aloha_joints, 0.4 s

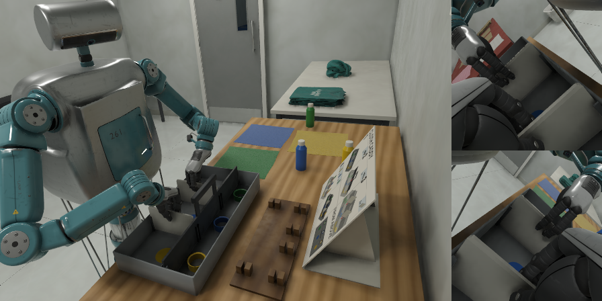R joints 21 37 -42 122 64 -72 -35, 306 -79 86, -2 7 -100, 3 100 7, 0, tips 15 38 124, 21 52 126, 4 54 125. L joints 19 37 -39 122 64 -73 -39, 307 88 84, 1 -6 -100, -1 100 -6, 0, tips 16 -39 124, 23 -53 125, 4 -54 125. Torso joints 377. Base. Camera 820 -680 678, -40 80 -45, 91 40 -9
[0.335, 0.645, -0.688, 2.137, 1.116, -1.275, -0.676, 0.00, 0.016, -0.039, 0.124, 0.023, -0.053, 0.125, 0.004, -0.054, 0.125, 0.368, 0.640, -0.728, 2.129, 1.119, -1.257, -0.618, 0.00, 0.015, 0.038, 0.124, 0.021, 0.052, 0.126, 0.004, 0.054, 0.125, 0.377, 0.000, 0.000, 0.000]

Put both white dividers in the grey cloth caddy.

[0.328, 0.642, -0.694, 2.124, 1.108, -1.262, -0.689, 0.00, 0.018, -0.054, 0.117, 0.021, -0.043, 0.120, 0.004, -0.048, 0.122, 0.362, 0.640, -0.733, 2.117, 1.113, -1.245, -0.630, 0.00, 0.016, 0.054, 0.118, 0.020, 0.041, 0.121, 0.004, 0.050, 0.123, 0.377, 0.000, 0.000, 0.000]
